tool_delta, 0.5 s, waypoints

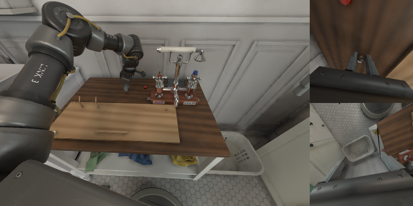R 462 187 225, 0 100 0, -96 0 28, 110. L -183 420 578, -28 95 15, -14 12 -98, 25. Base. Head 16 44. Camera 458, 0 70 72, 100 0 0

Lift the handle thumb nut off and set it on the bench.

R500500500 L480544510496470520485 B500500500
